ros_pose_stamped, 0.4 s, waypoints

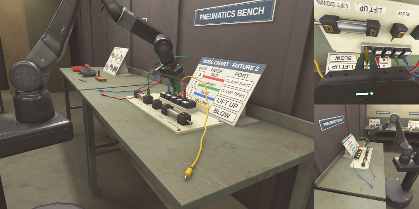R 603 -292 135, 45 1 -90, -1 100 1, 13. Base. Camera -108 -986 356, 62 73 -29, 77 -64 3
pose: {position: {x: 0.6028, y: -0.2915, z: 0.1352}, orientation: {x: -0.002, y: 0.973, z: 0.003, w: 0.229}}
gripper: {position: 0.0134}
base: {forward: 0.0000, left: 0.0000, turn_left: 0.000}

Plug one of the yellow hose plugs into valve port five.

pose: {position: {x: 0.6745, y: -0.2957, z: 0.1304}, orientation: {x: -0.123, y: 0.935, z: 0.047, w: 0.330}}
gripper: {position: 0.0003}
base: {forward: -0.0001, left: 0.0001, turn_left: 0.000}
